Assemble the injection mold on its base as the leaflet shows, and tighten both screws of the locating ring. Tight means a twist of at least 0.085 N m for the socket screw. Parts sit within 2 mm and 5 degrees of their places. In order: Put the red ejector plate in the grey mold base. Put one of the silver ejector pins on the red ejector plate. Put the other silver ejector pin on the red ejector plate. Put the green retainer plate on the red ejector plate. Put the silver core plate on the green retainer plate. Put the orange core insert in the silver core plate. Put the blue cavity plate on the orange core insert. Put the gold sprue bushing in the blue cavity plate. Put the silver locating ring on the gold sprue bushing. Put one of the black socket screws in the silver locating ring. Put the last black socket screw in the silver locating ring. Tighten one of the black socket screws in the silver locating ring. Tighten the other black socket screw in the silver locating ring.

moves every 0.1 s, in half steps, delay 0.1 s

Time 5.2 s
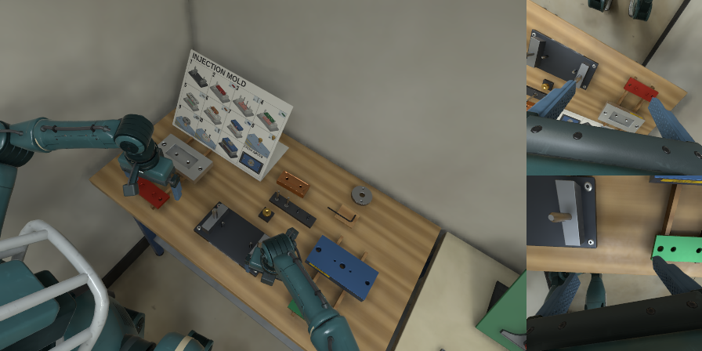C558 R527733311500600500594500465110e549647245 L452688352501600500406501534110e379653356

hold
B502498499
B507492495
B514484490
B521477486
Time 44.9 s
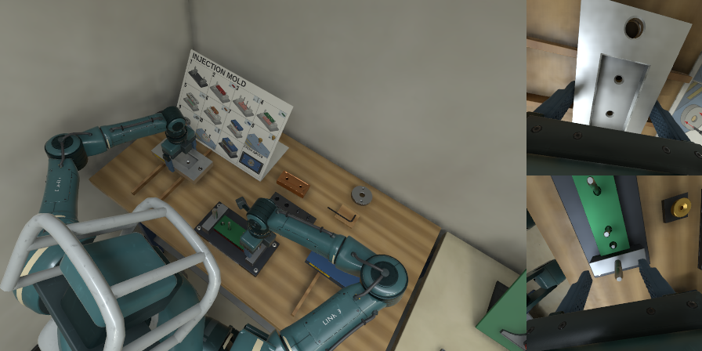C558 R520738334500600500564500577070e578664289 L451754419501600500558500581100e390688376

R576468436499506498500e538498394 L500502500500500500490
R575470439497506499500e534506389 L500502500500500500490
R577470438498508501500e523510386 L500502500500500500490
R577468438500508500500
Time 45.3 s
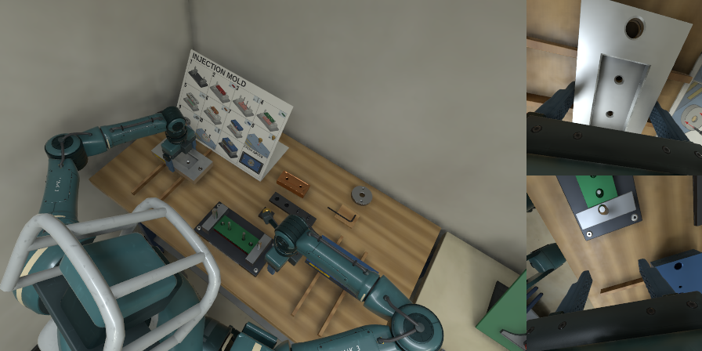C558 R537731320500600500567500574070e587664265 L451754419501600500558500581100e391688376

R575468439499506498500
R571470440497506499500
R565474446497506499500
R551480461
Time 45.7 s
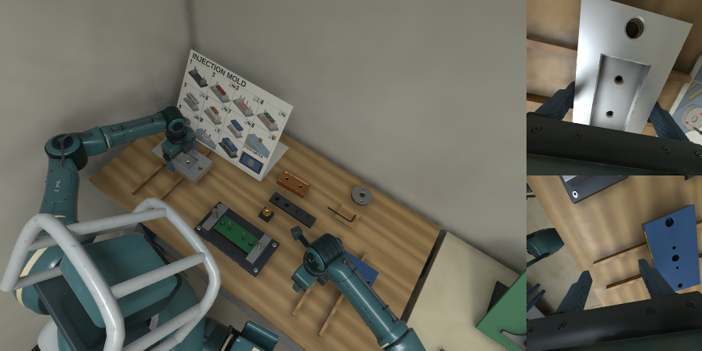C558 R551725308500600501571500571070e589669241 L451754419501600500558500581100e390688376

R532486475499502498500
R517494488
hold
hold
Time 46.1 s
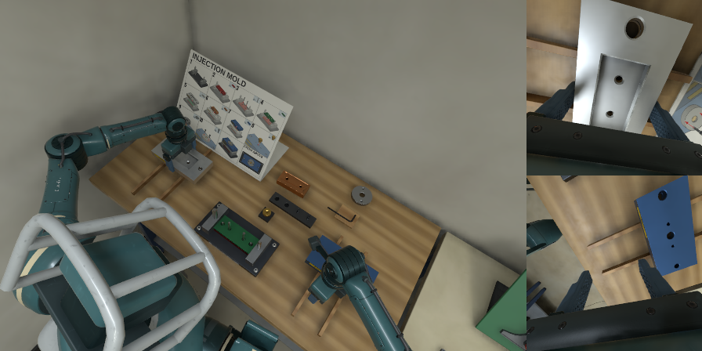C558 R560721300500600500573500569070e587673230 L451754419501600500558500581100e390688376

hold
L505484494
L512464484
L529444466
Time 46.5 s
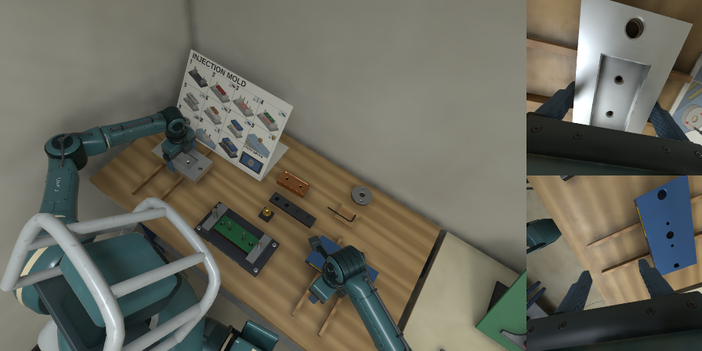C558 R560721301500600500573500569070e587673231 L451754419500600499558500581100e390688376

L543434444
L552428431e508470504
L553430429e516470505
L554434426e523470507
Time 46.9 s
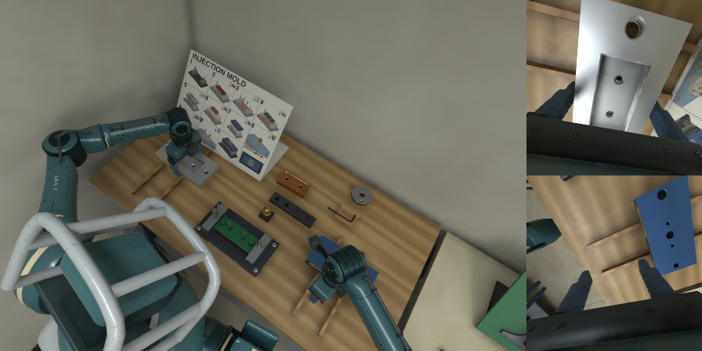C558 R560721301500600500573500569070e587673231 L459743408500600500558500581100e391684377

L554440426
L555450422500500500500
L557460421
L562476416
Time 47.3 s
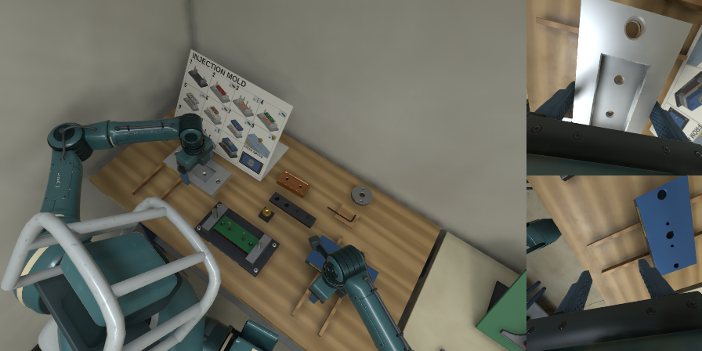C558 R560721301500600500573500569070e587673231 L471732392500600500558500582100e397679378

L562488416
L561494414e564496503
L562492416e567492500
R499500498 L562492416e570494497
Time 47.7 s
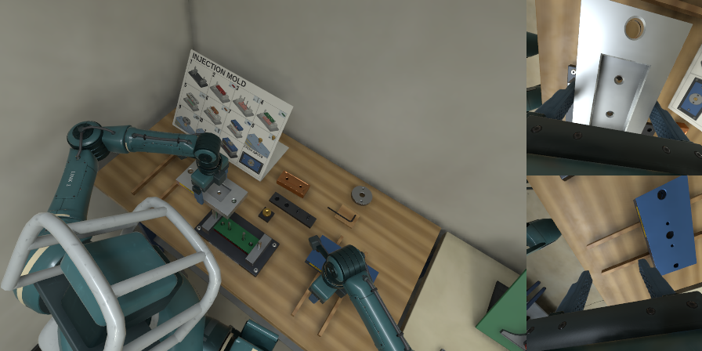C558 R560721301500600500573500569070e587673231 L484730374500600500558500582100e409679379

L560492416e571492492
Re499494498 L556492419e574492487
L551494427e567498487
Re500494500 L537500451e549500489
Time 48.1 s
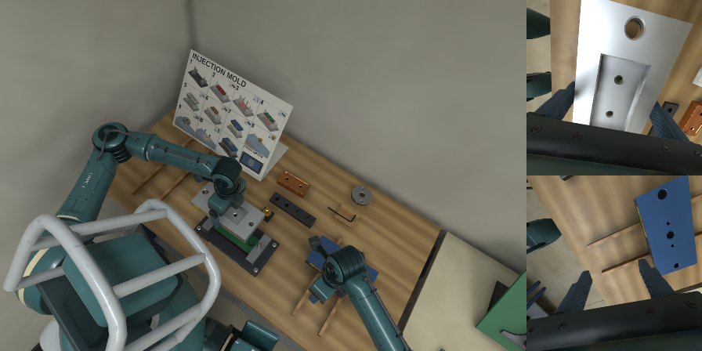C558 R560721301500600500573500569070e587673231 L497730356500600500558500582100e425678378

L520510471e525506494
Re500506500 L507504489e510502497
Le502496499
hold
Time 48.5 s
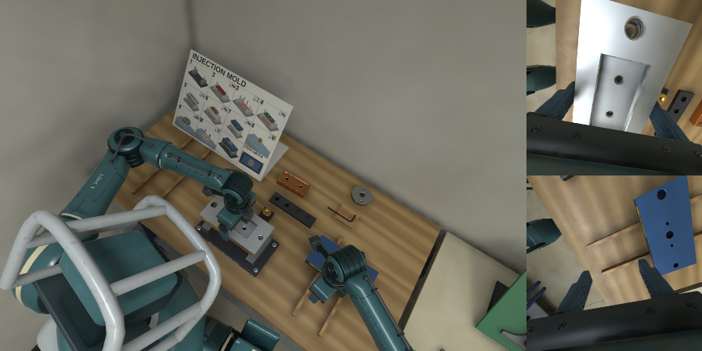C558 R560721301500600500573500569070e587672231 L503731349500600500558500582100e433678376

hold
hold
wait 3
L497494499
hold
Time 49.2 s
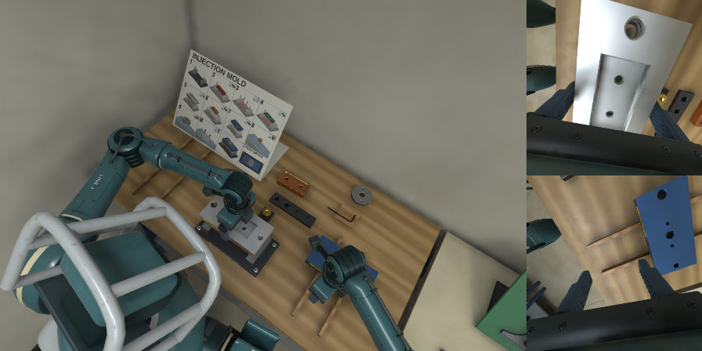C558 R560721301500600500573500569070e587672231 L502731349500600500558500581100e433678376

hold
hold
L501494497502500499500
L503500497
L503510497
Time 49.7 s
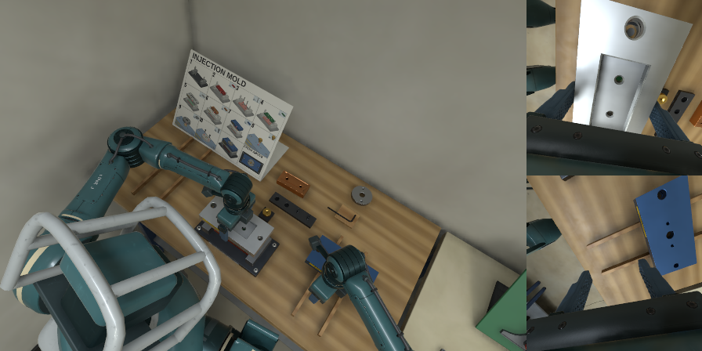C558 R560721301500600500573500569070e587672231 L502732349501600500558499582100e432679376

L500520500
L500526500
L501530497
L499528498
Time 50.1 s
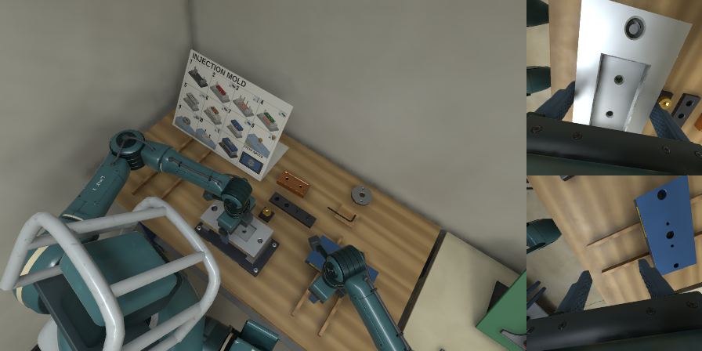C558 R560721301500600500573500569070e587672231 L503738349500600500558499581100e433681376

L500526500
L499524498
L502522499
L502510499
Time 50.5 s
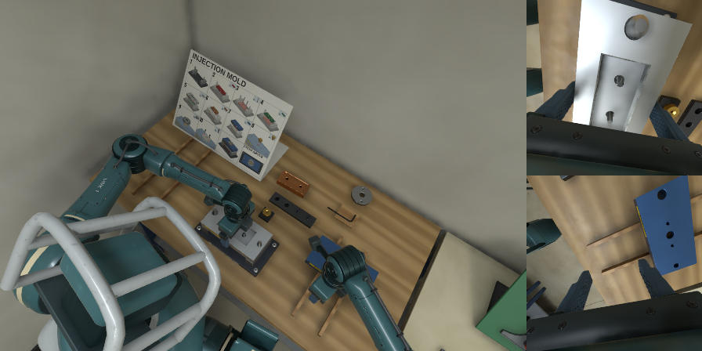C558 R560721301500600500573500569070e587672231 L503745349500600500558499581100e433685376

hold
hold
L499504498501500497510
hold
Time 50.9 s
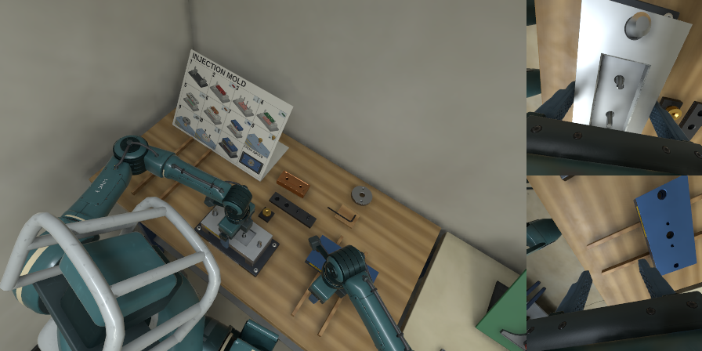C558 R560721301500600500573500569070e587672231 L503746349500600500558500581101e433686376

hold
hold
L500498500
L500480500e501480502
L497460503
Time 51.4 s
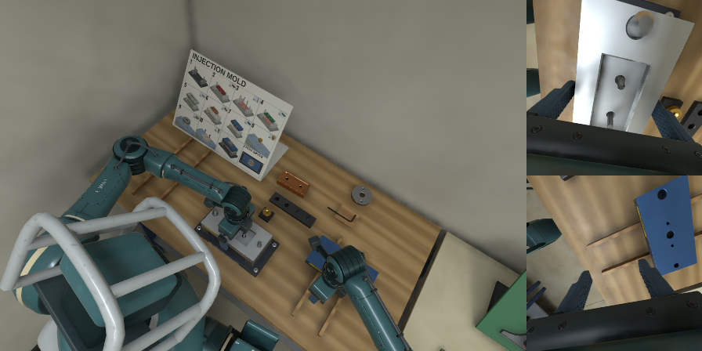C558 R560721301500600500573500569070e587672231 L503746349501600501558499581110e433687376

L477446514
L454442527
L431456541
L419472550499500503500
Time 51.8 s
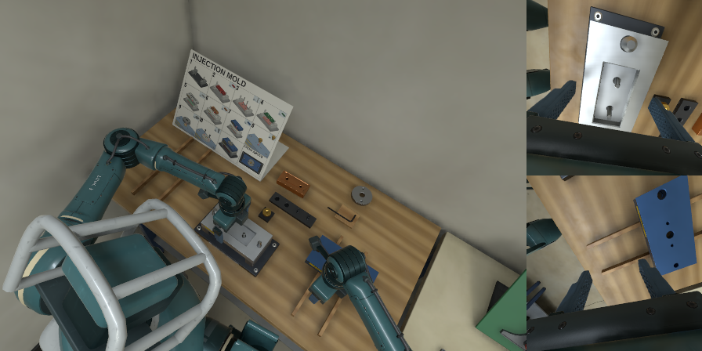C558 R560721301500600500573500569070e587673231 L498736351501600501558498581110e427680377

L414480552
L414482552
L414482552e404490495
L414480554e406486488
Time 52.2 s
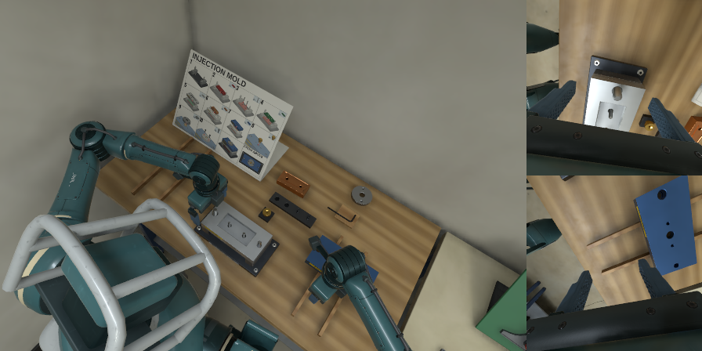C558 R560721301500600500573500569070e587673231 L480731362501600500558499581110e407679379

R500500500 L414480554
L414482552
L414480552
L414480552
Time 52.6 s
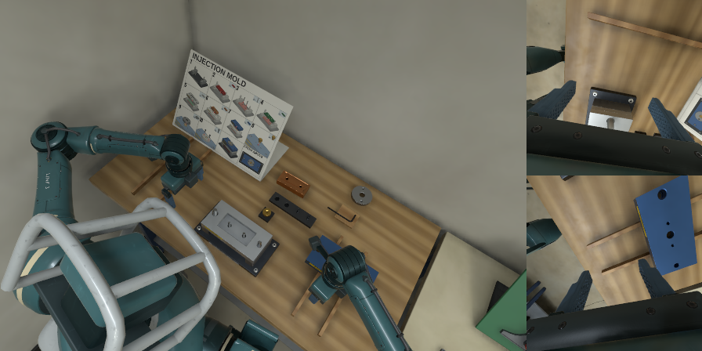C558 R560721301500600500573500569070e587673231 L461726374501600500558499581110e386677375

L419482550
L428484546
L446488534
L463492522
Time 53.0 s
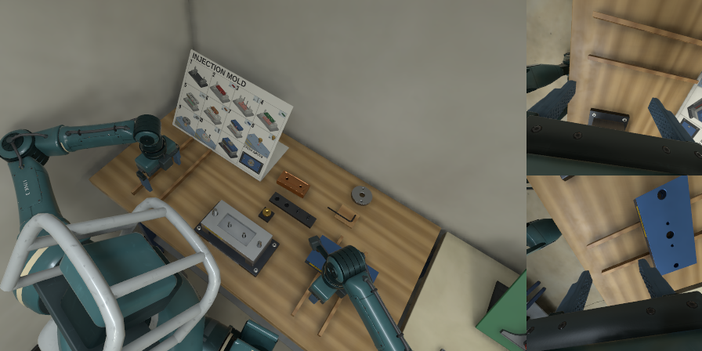C558 R560721301500600500573500569070e587673231 L444723384501600500558499581110e371677368

L482496510
L495498504
hold
hold
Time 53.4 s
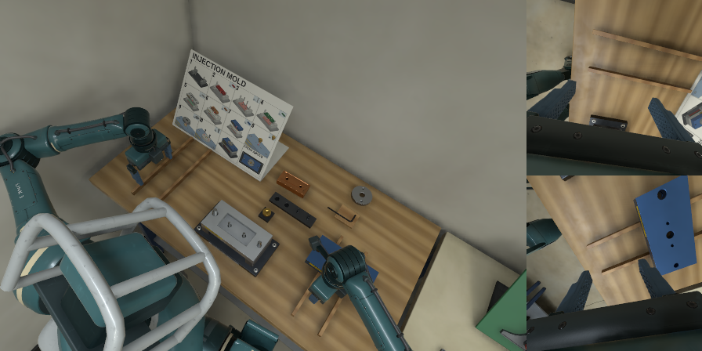C558 R560721301500600500573500569070e587673231 L439721387501600500558499581110e367677366

hold
B500500501
B500500510
B499500527
B499500545
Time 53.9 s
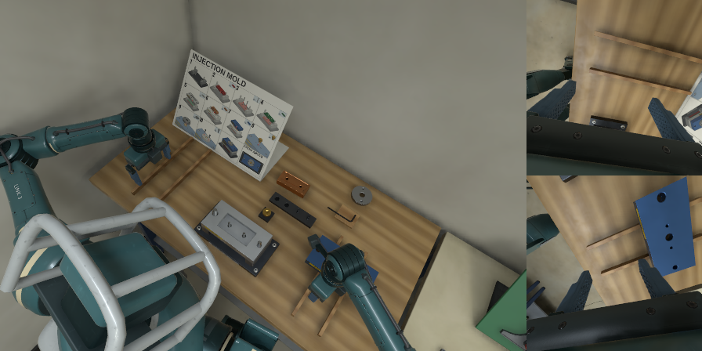C558 R560721302500600500572500570070e588673232 L437721387500600501557499582110e366677365

B499499557
B499499559
B499499554
B499500543
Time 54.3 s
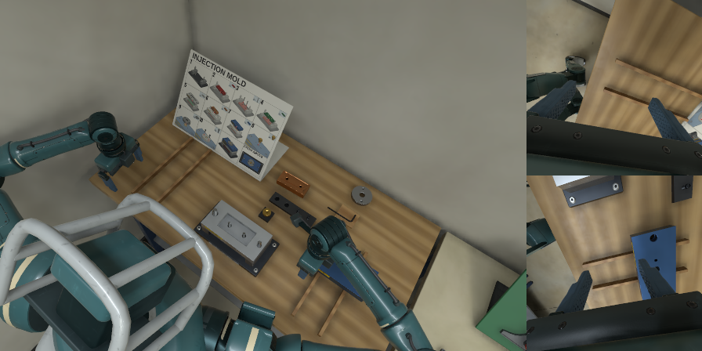C558 R552721319500600500559500581070e591673252 L416721382500600501542499591110e352677350

B499500526
hold
hold
hold
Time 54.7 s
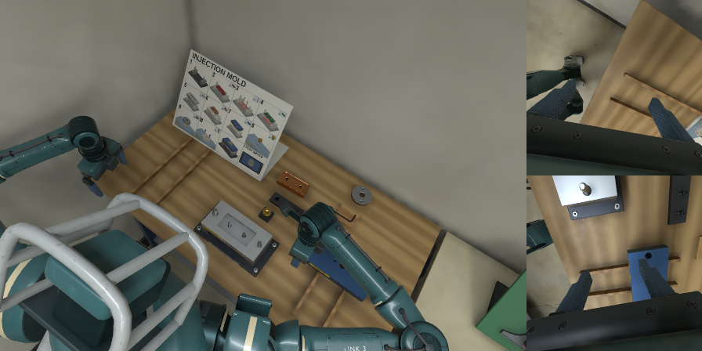C558 R548721324500600500553500585070e592673264 L409721378500600501536499593110e345677340

hold
hold
R500508521
R502516546
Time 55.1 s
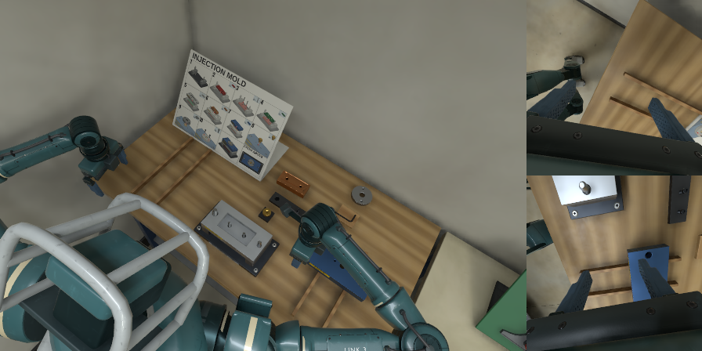C558 R548721325500600500553500585070e592673263 L409721378500600501536499593110e345677340

R504524572
R504530591
R502534600
R503536604e477484587
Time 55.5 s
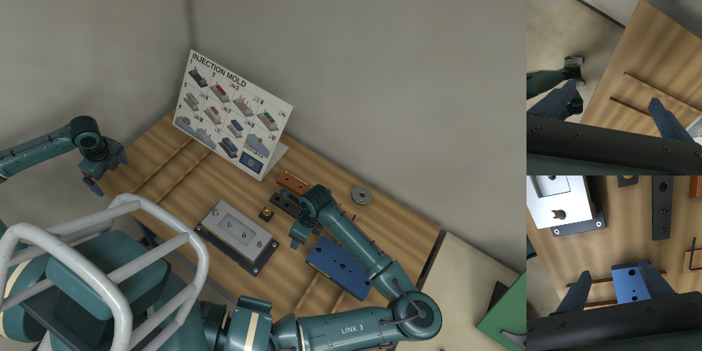C558 R549727341500600500553500585070e590669276 L409721378500600501536499593110e345677340

R504536606e471490589
R504536606e466496586
R504536606
R504536606
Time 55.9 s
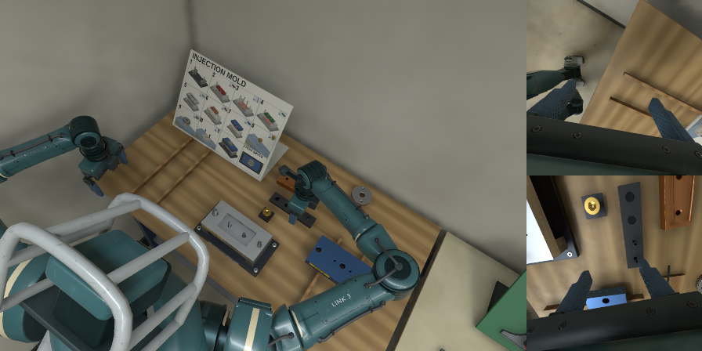C558 R550735364501600499553500584070e584667295 L409722378500600501536499593110e345677340

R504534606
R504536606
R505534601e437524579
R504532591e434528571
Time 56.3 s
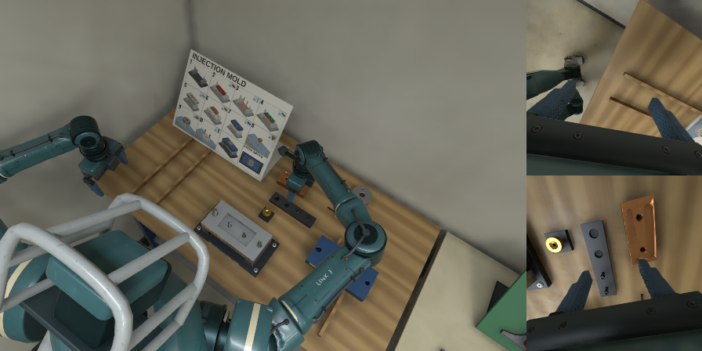C558 R551743386501600499553500585070e573672314 L409721378500600501536499593110e345677340

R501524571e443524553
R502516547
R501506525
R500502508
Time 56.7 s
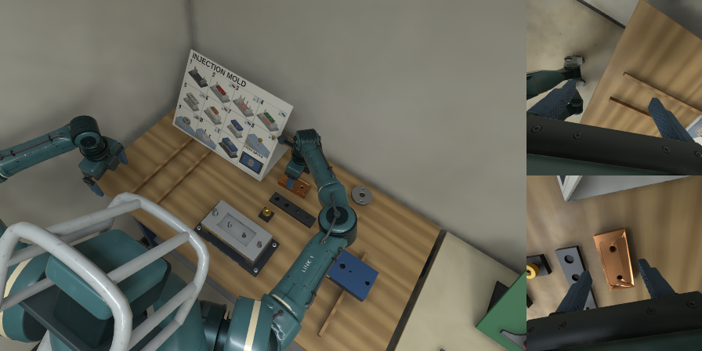C558 R551747399501600500553500585070e561677326 L409721378500600501536499593110e345677340

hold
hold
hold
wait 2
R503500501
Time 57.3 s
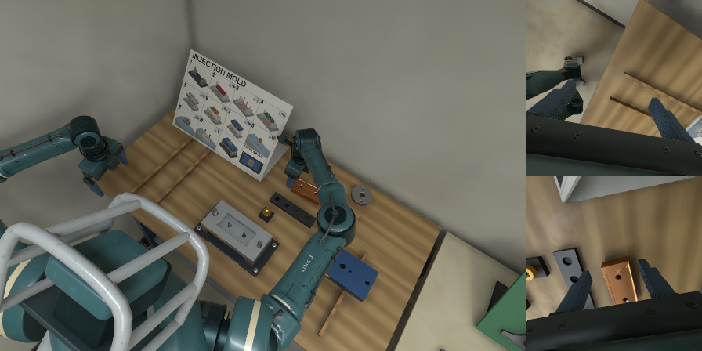C558 R551747400501600500553499585070e560677326 L409721378500600501536499593110e345677340

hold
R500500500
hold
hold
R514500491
